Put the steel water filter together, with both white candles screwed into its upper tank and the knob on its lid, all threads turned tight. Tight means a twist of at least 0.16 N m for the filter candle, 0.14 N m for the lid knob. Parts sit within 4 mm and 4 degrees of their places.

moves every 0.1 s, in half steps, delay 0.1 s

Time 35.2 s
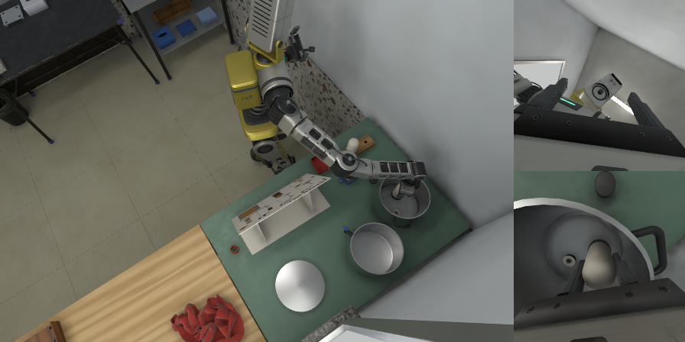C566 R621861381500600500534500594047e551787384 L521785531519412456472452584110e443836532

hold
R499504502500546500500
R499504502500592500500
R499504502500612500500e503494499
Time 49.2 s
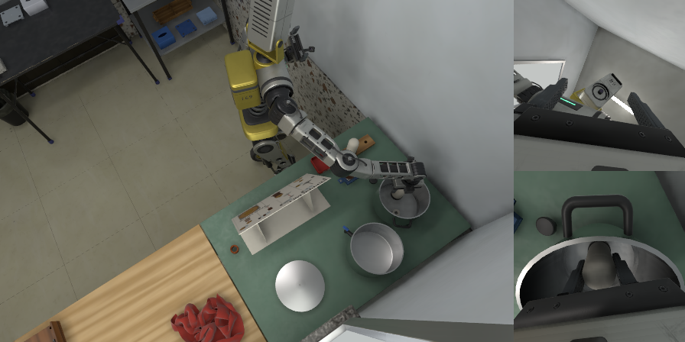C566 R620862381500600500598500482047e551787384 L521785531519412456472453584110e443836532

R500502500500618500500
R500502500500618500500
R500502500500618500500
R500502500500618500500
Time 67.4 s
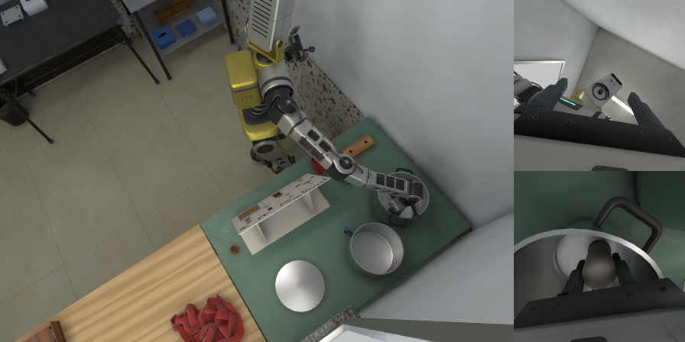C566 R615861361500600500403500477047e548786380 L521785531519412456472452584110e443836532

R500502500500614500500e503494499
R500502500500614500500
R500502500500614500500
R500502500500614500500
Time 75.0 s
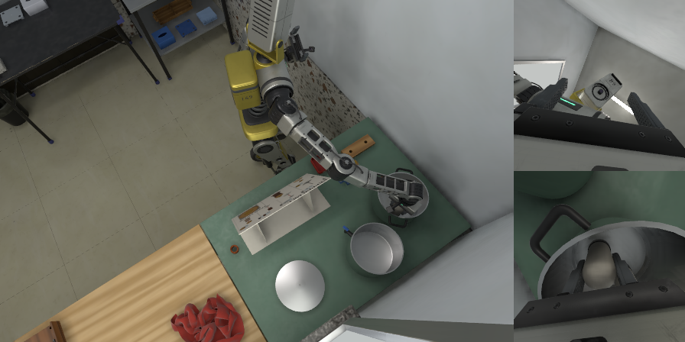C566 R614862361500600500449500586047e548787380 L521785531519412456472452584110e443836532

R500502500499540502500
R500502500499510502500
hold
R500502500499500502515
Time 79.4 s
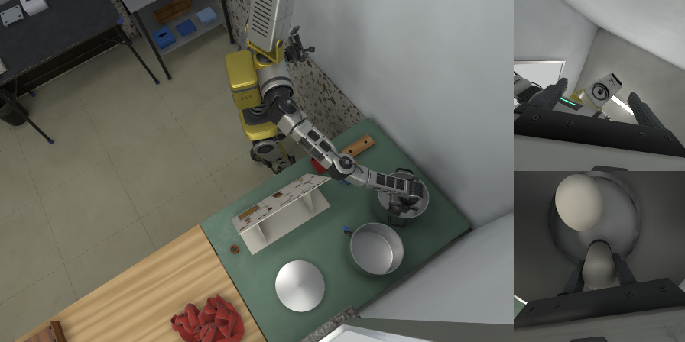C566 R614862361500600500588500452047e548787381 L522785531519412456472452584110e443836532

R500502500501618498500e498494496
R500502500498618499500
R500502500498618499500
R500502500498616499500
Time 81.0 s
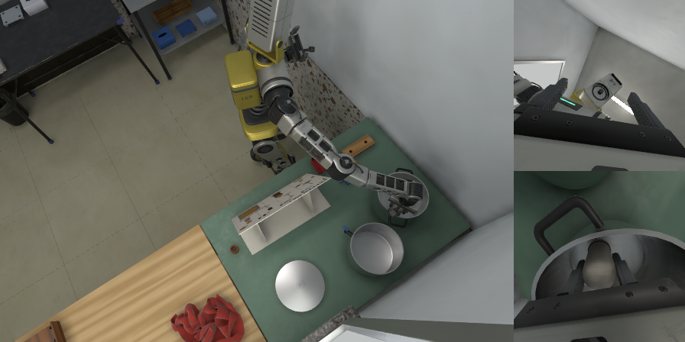C566 R615862361500600500432500573047e548787380 L521785531519412456472452584110e443836532

R500502500500588500500
R500502500500542500500
hold
hold
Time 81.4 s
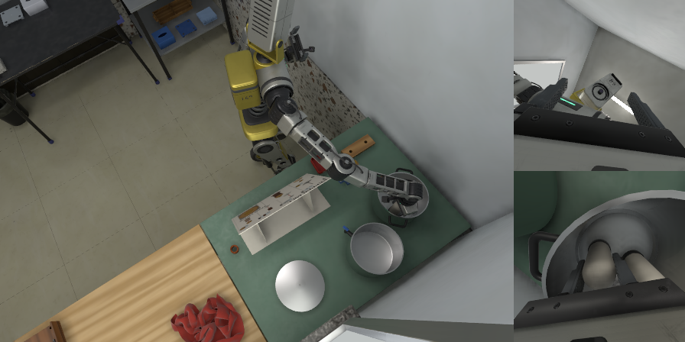C566 R615862361500600500476500597047e548787380 L521785531519412456472452584110e443836532

R500502500500500500515
hold
hold
hold
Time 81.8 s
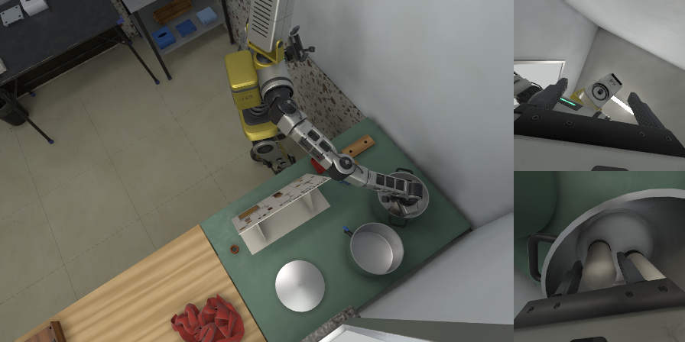C566 R615862361500600500476500597062e548787380 L522785531519412456472452584110e443836532

R500500500500488500500
R500500500500448500500
R500500500499408502500
R500500500499390502500
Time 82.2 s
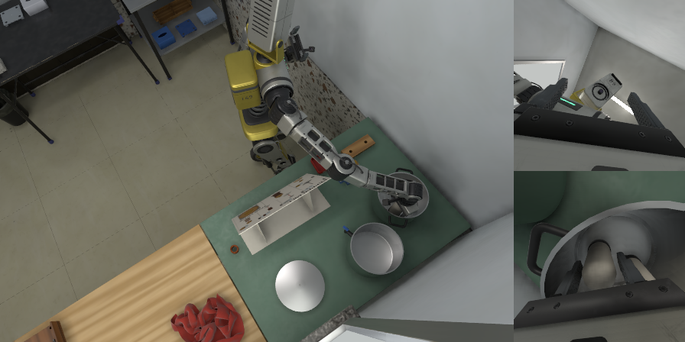C566 R614862361500600500444500583062e548787380 L522785531519412456472452584110e443836532

R500500500500386500500
R500500500500386500500
R500500500500386500500
R500500500500386500500
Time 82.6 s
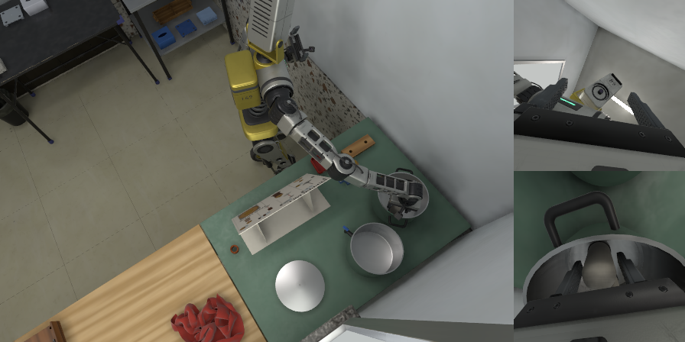C566 R615862361500600500401500513062e548787380 L522785531519412456472452584110e443836532

R498500499500386500500
R499500497500386500500
R500500500500386500500
R502500501500386500500
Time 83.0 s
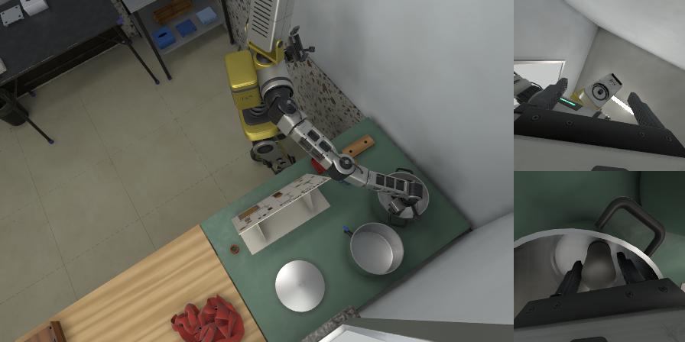C566 R614862361500600500424500435062e548787380 L522785531519412456472452584110e443836532

R500498500500386500500
R500498500500386500500
R500500500500386500500
R500500500500386500500
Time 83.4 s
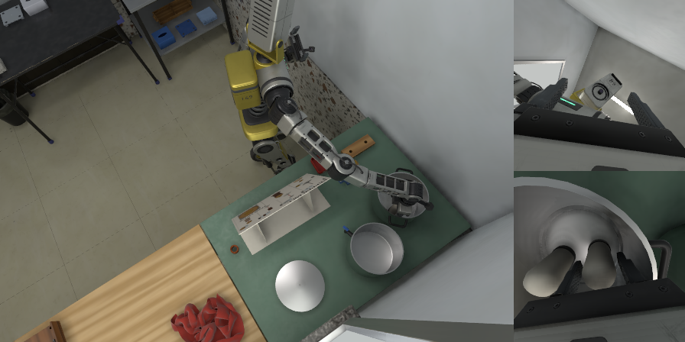C566 R614862361500600500498500400062e548787380 L522785531519412456472452584110e443836532

R500500500500396500475
R500500500500436500500
hold
hold
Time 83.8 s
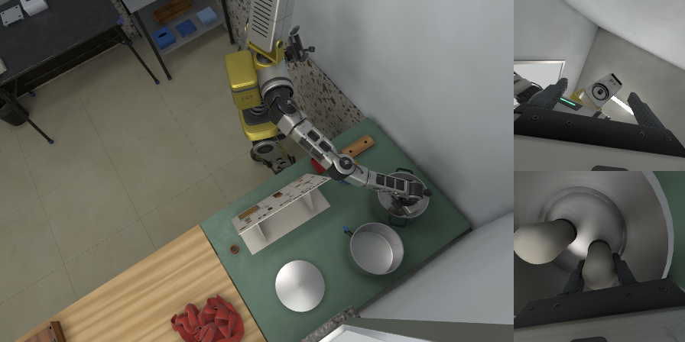C566 R614862361500600500546500411047e548787380 L522785531519412456472452584110e443836532

R500502500500504500500
R500506500500522500500e503494502
R500508500500546500500
R500508500500578500500
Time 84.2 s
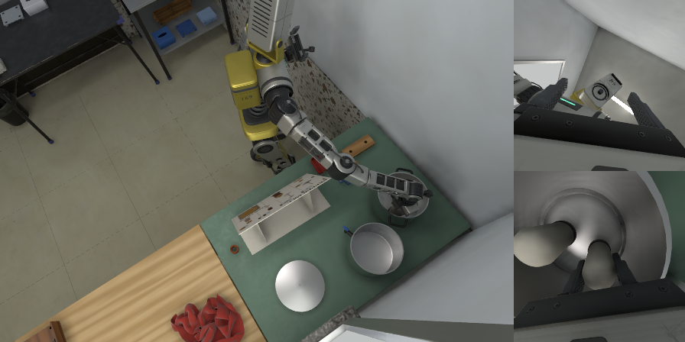C566 R614862361500600500531500405047e548786381 L521785531519412456472453584110e443836532

R500510500500602500500
R500510500500614500500
R500510500500618500500
R500510500500618500500
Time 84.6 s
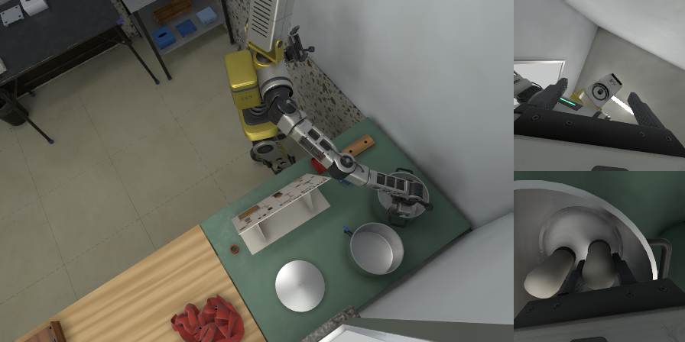C566 R614862361500600500454500411047e549786381 L521785531519412456472453584110e443836532

R500510500500618500500
R500510500500618500500
R500510500500616500500
R500510500500616500500
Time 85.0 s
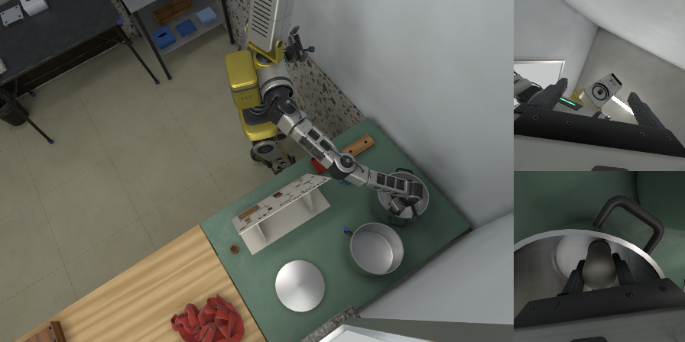C566 R614862361500600500403500476047e549787381 L521785531519412456472453584110e443836532

R500510500500618500500
R500510500500618500500
R500510500500612500500
R500510500500596500500
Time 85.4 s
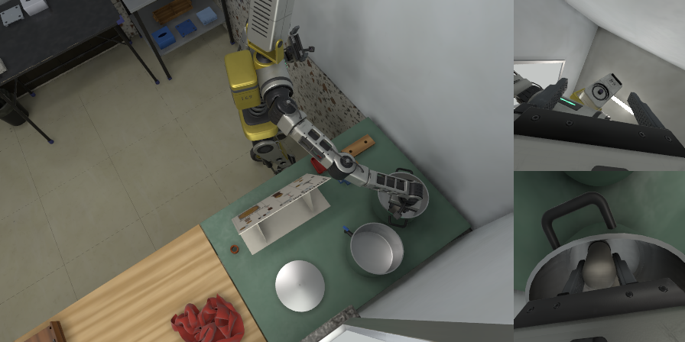C566 R615862361500600500418500557047e549787381 L521785531519412456472453584110e443836532

R500510500500574500500
R500508500500552500500
R500508500500536500500
R500508500500520500500
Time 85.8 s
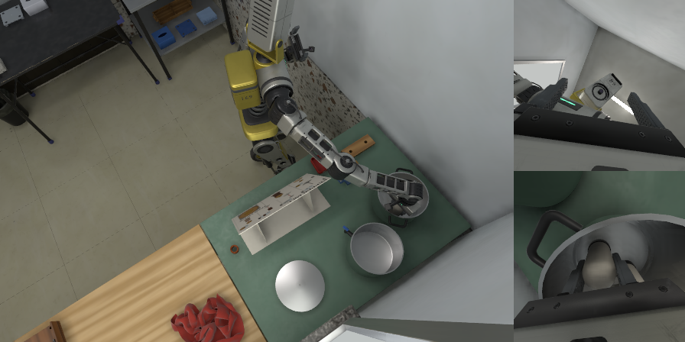C566 R615862361500600500446500584047e548787381 L521785531519412456472453584110e443836532

hold
R500508500500504500500
hold
R500508500500506500500
R500508500500518500500
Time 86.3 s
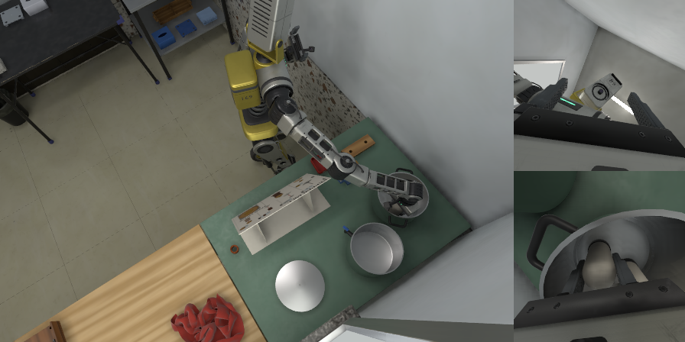C566 R615862361500600500449500586047e548787381 L521785531519412456472453584110e443836532

R500508500500530500500
R500508500500532500500
R500508500500526500500
R499508497500516500500
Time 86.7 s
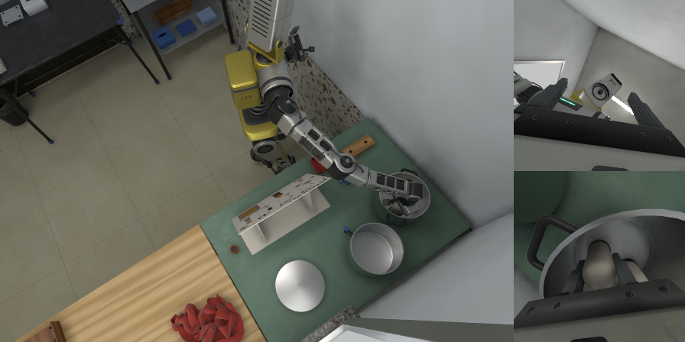C566 R615862361500600500464500593047e548787381 L521785531519412456472453584110e443836532

hold
hold
R501502498500500500500
hold
hold
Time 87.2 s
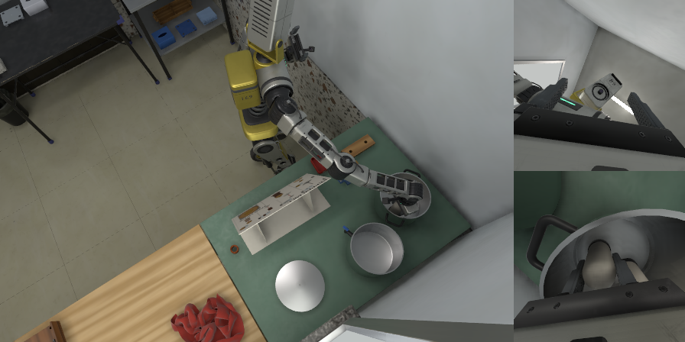C566 R615862361500600500467500594047e548787381 L521785531519412456472452584110e443836532

hold
R500500500
hold
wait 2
R500500500500500500515
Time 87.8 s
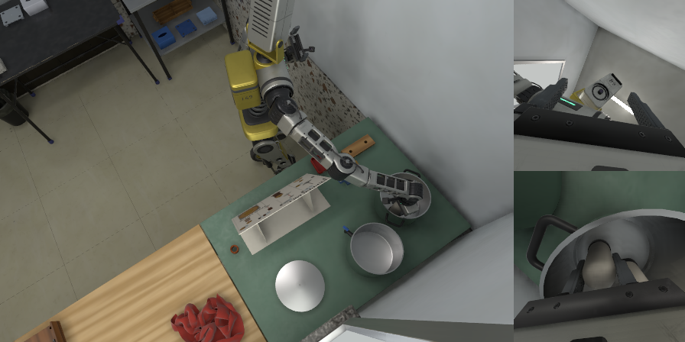C566 R615862361500600500467500594047e548786380 L522785531519412456472452584110e443836532

hold
hold
hold
R501474498500504500500
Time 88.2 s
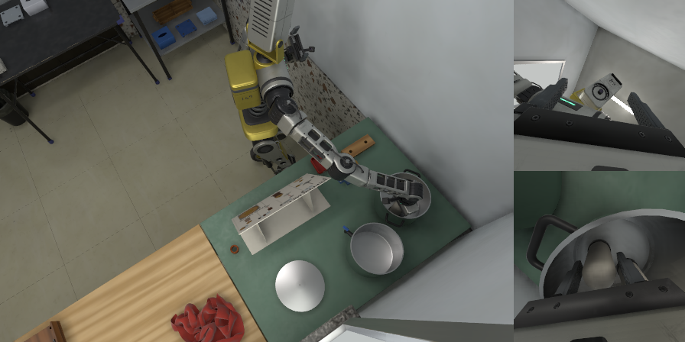C566 R615862361500600500467500594062e548786380 L522785531519412456472452584110e443836532

R500446500
R500418507498498499500
R505406522496488499500
R513420554489466498500
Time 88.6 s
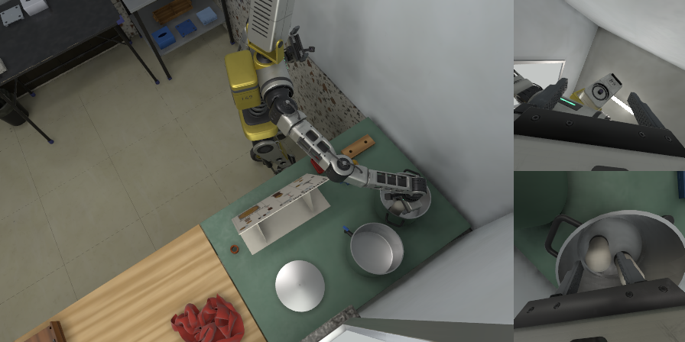C566 R615847363501600498465502594062e544780376 L521785531519412456472452584110e443836532

R520446583483446496500
R522462594481436497500
R523466592481436500500
R519470580484450502500
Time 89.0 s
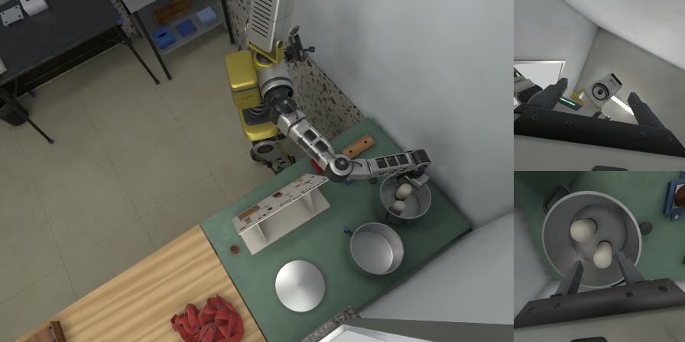C566 R619837381506599487429514569062e545776376 L522785531519412456472453584110e443836532

R514476562490468501500
R507488533496486499500
hold
R500502500500500500500
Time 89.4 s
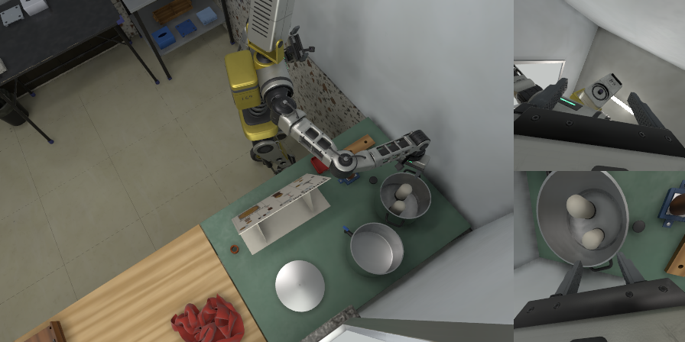C566 R621833390509598483420517557062e548776378 L522785531519412456472452584110e443836532

hold
B500500499
R500500500 B500500492
B500500479
R499500497 B500500464
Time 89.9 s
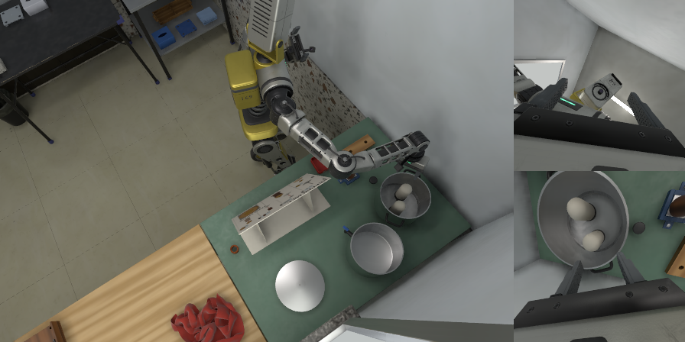C566 R619833386508598482421517560062e545776376 L523785530518412456475453584110e444836533

R498500496 B500500450
L501500498 B500500439
R498500499 B500500432
R498500499 B500500428
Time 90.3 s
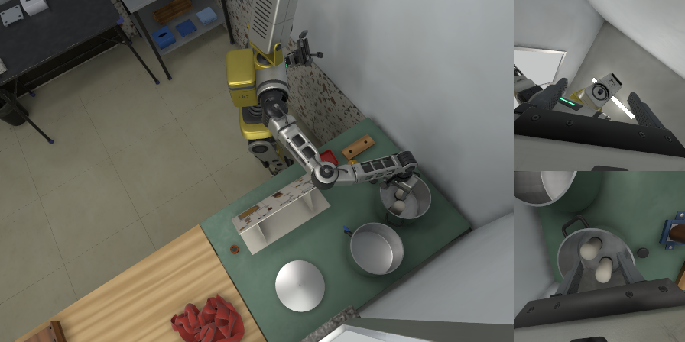C566 R599833362505598481433517572062e525776365 L530785520510412453490452587110e453836537

B500500427
B500500430
B500500436
B500500445
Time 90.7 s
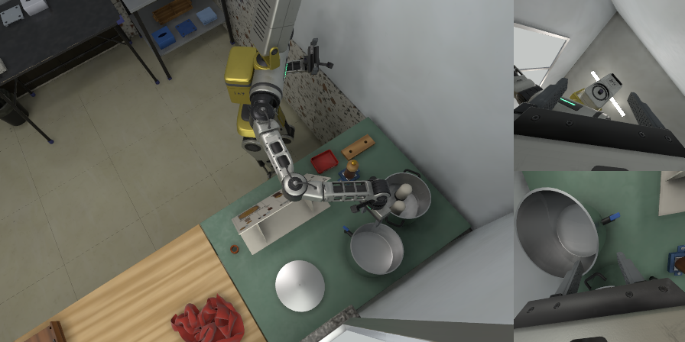C566 R571833339501598481449517584062e499776357 L536785508500412452508453588110e464836541

R502500501 B500500457
B500500471
R503500502 B500500487
R503500502 L499500502
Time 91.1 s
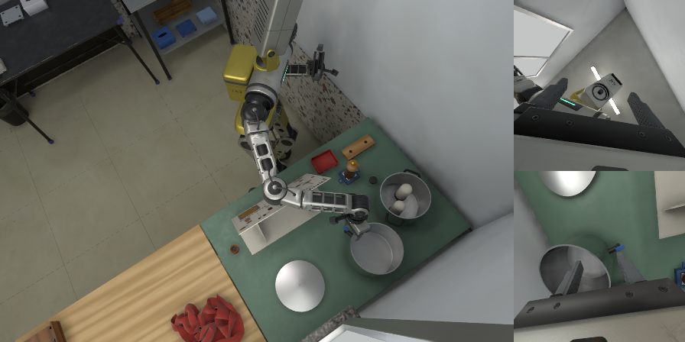C566 R557833331499598481458517589062e487776356 L538785502495412453516453587110e470836541

hold
hold
L500500500
hold
hold
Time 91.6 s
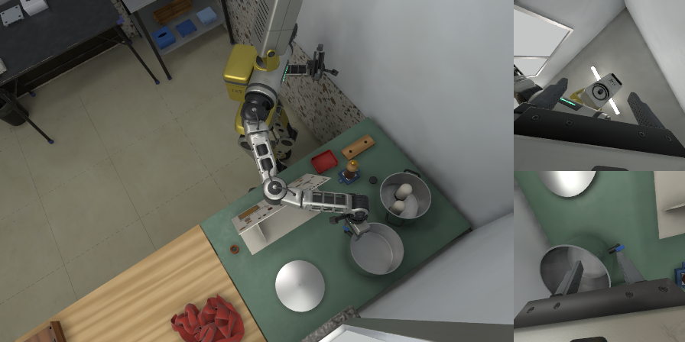C566 R558833331499598481457517589062e488776356 L538785503496412453516452587110e469836541

R517502518496490502500
R536504540494480506474
R554506560489464510500
R564506571487452513500
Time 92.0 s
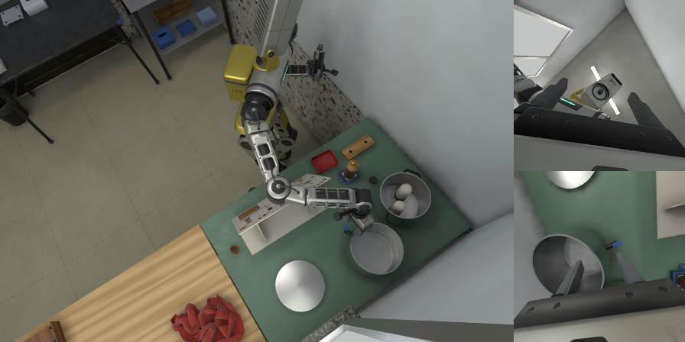C566 R564834338499597476444519581036e493776358 L538785503496412453516452587110e469836541

R567506573483442518500
R565506572481438521500
R565506572480438523500
R565506572481440526500
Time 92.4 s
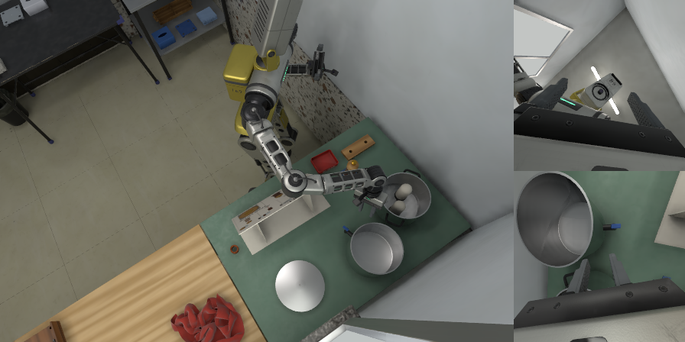C566 R579835354498593463413516546036e508777365 L538785503496412453516452587110e469836541

R567506573482444527500
R565506572484450525500
R556506561488464518500
R541504546492478512500
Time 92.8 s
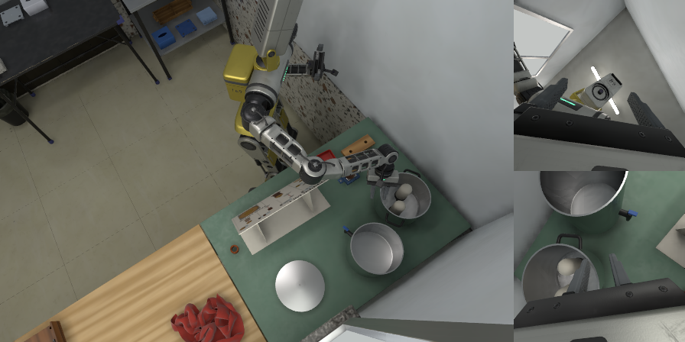C566 R592837369497587451401503510036e524778378 L538785503496412453516453587110e469836541

R521502523497488505500
R507500507499496502500
hold
hold
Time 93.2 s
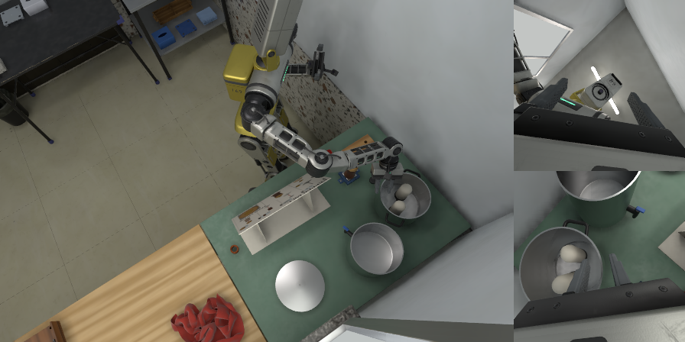C566 R595837372497586450400500505036e527778381 L538785503496412453516452587110e469836541

hold
hold
R499516497
R499532494
R498550492
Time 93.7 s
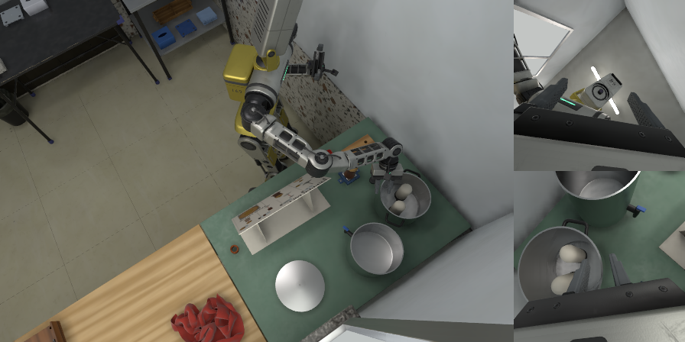C566 R595840371497586450400500506036e527779381 L538785503496412453516452587110e469836541

R499558490
R499562490
R499560490
R500546493
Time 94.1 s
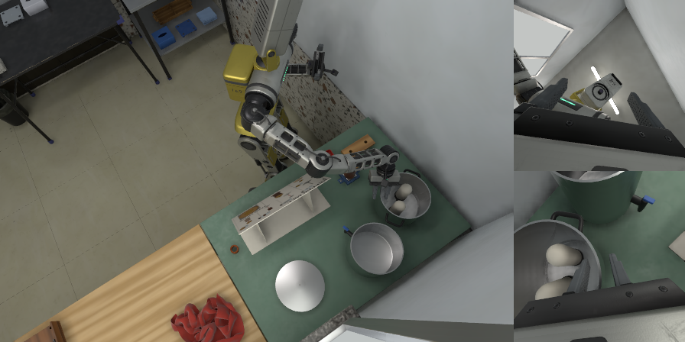C566 R594853369497586450400500506036e528786384 L538785503496412453516452587110e469836542

R501528496
R499512497
hold
hold
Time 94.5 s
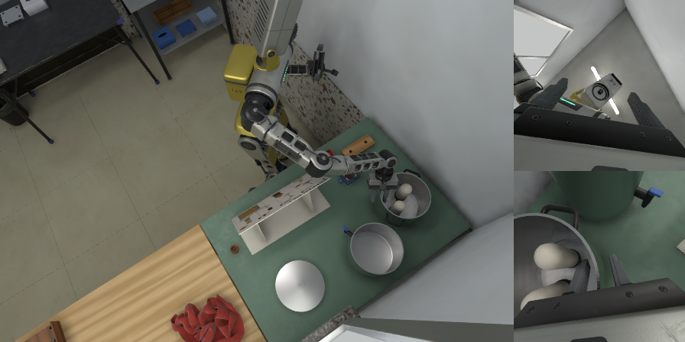C566 R594857369497586450400500506036e528788385 L538785503496412453516452587110e469836542

hold
R500500500500500500464
hold
hold
hold
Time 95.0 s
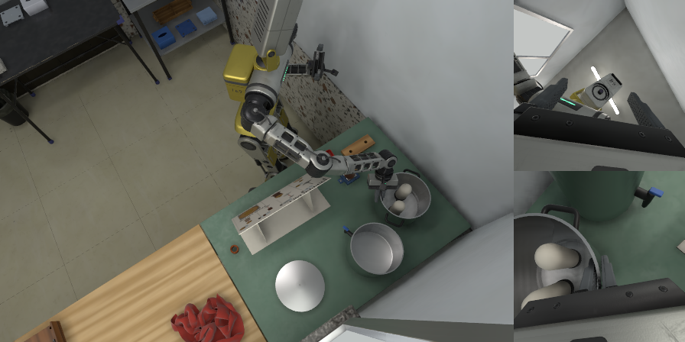C566 R594857368497586450400500506006e528788385 L538785503496412453516452587110e469836542

R502500501501502496500
R502498501499508490500
R504494501500512486500
R507488500499514480500
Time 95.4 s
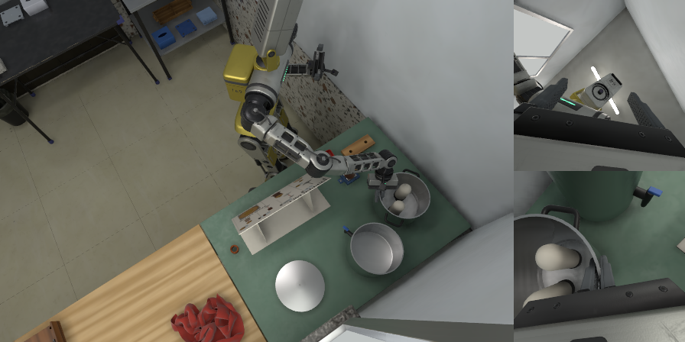C566 R594857369497586450400502509006e528788385 L538785503496412453516452587110e469836541

R507474500499512480500
R508454498
R506430499498504489500e489462476
R502410501498506492500e489454476
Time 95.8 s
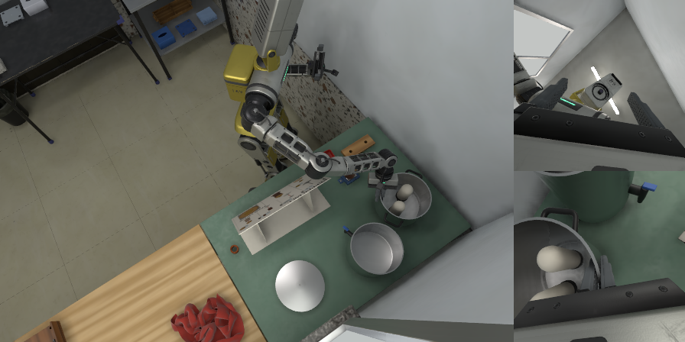C566 R595852368498587450402507516007e527784382 L538785502496412452516452587110e469836541

R500402500498508492500e493452478
R499402497498508492500e495456482
R497406491498510492500e494458484
R494406487498512492500e491456485
